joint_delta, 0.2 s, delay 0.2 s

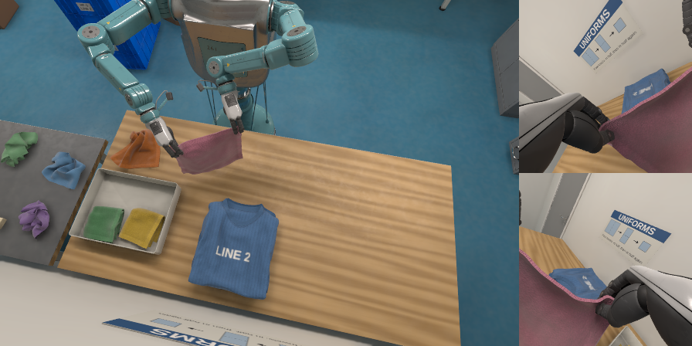R joints 101 34 -96 90 74 -34 39, 607 -44 1082, 13 32 -94, 82 49 29, 0, tips 17 44 122, 22 55 125, 5 51 123. L joints 125 20 -116 121 66 -99 133, 481 139 1084, 24 15 -96, -79 -55 -28, 0, tips 16 -46 122, 21 -56 125, 3 -53 124. Torso joints 327. Base. Camera 980 336 1982, -36 -8 -93, -20 98 -1

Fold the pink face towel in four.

R452511493514431529533500t503529483i497476488m500491495 L454517492509470533527500t504471483i499525488m501509495
